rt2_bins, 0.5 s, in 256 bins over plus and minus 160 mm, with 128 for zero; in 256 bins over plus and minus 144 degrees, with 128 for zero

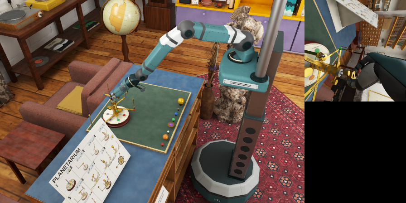R 740 348 216, 74 -21 -64, 27 96 0, 12, tips 17 29 124, 16 66 125, 7 45 62. Base. Camera 32 1404 1241, 29 -69 -66, -93 -36 -4

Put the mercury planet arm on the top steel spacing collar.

0 129 127 115 128 126 129 255 128 128 128 128 128 128 128 128 128 128 128 128
